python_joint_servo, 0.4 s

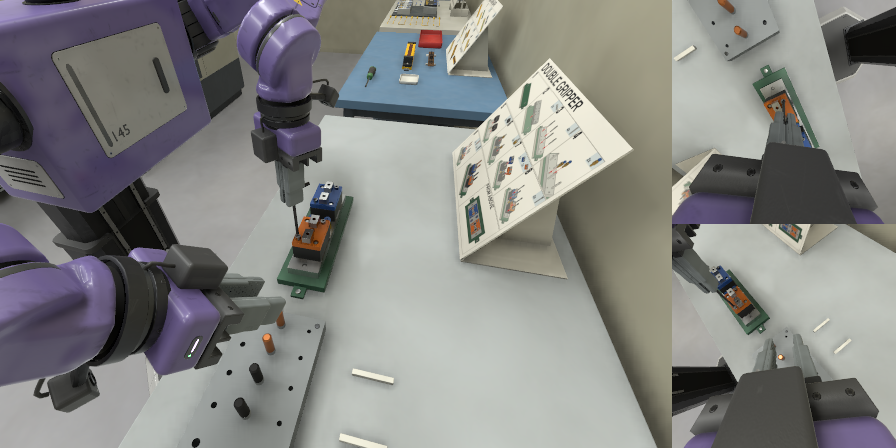R joints 151 95 32 126 -49 -67 -17, 450 -249 187, 33 63 -71, 88 -47 -1, 26. L joints 114 12 75 100 -39 -90 -16, 405 -49 171, -2 -4 -100, -83 56 0, 4. Torso joints 772. Base. Camera 580 -408 471, -20 71 -68, 96 27 0
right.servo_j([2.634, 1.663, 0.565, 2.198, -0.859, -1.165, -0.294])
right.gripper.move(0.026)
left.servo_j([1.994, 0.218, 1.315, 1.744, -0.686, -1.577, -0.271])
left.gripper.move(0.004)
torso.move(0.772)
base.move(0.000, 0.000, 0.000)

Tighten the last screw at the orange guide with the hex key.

right.servo_j([2.633, 1.665, 0.565, 2.199, -0.862, -1.165, -0.294])
left.servo_j([2.228, 0.141, 1.112, 1.774, -0.590, -1.325, 0.663])
left.gripper.move(0.000)
